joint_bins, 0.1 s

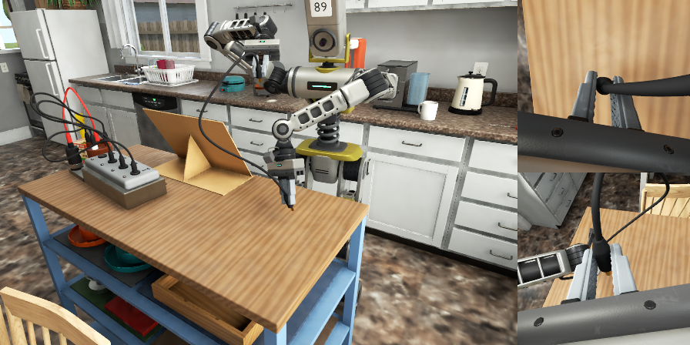R joints 145 43 -106 119 -92 62 64, 455 -93 1330, 78 26 -57, 31 -95 -1, 17. L joints 102 2 -124 66 -87 68 43, 575 53 982, 30 22 -93, -31 -90 -31, 17. Torso joints 480. Base. Camera 1389 384 1471, -81 -42 -41, -45 89 -3

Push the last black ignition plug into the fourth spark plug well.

125 132 122 129 124 126 127 0 140 136 129 142 132 126 131 0 128 128 128 128
